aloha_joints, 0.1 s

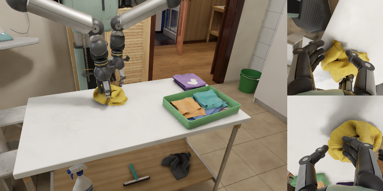R joints 98 15 -114 99 -62 5 -6, 491 -16 866, 0 9 -100, -100 0 0, 37, tips 0 -27 145, 23 26 146, 0 28 146, -23 27 146. L joints 99 22 -118 128 -62 -11 38, 360 64 852, 3 -8 -100, 90 44 0, 57, tips 0 38 145, 23 -36 147, 0 -36 147, -23 -36 147. Torso joints 730. Base. Camera 1362 -164 1374, -80 32 -51, 35 94 3
[1.721, 0.379, -2.052, 2.235, -1.075, -0.197, 0.660, 0.45, 0.000, 0.038, 0.145, 0.023, -0.036, 0.147, 0.000, -0.036, 0.147, -0.023, -0.036, 0.147, 1.714, 0.255, -1.985, 1.726, -1.090, 0.090, -0.110, 0.29, 0.000, -0.027, 0.145, 0.023, 0.026, 0.146, 0.000, 0.028, 0.146, -0.023, 0.027, 0.146, 0.730, 0.000, 0.000, 0.000]

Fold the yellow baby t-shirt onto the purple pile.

[1.694, 0.375, -2.067, 2.217, -1.064, -0.224, 0.639, 0.44, 0.000, 0.037, 0.145, 0.023, -0.036, 0.147, 0.000, -0.036, 0.147, -0.023, -0.036, 0.147, 1.689, 0.248, -1.998, 1.710, -1.074, 0.070, -0.120, 0.30, 0.000, -0.029, 0.144, 0.023, 0.028, 0.147, 0.000, 0.027, 0.146, -0.023, 0.027, 0.146, 0.730, 0.000, 0.000, 0.000]
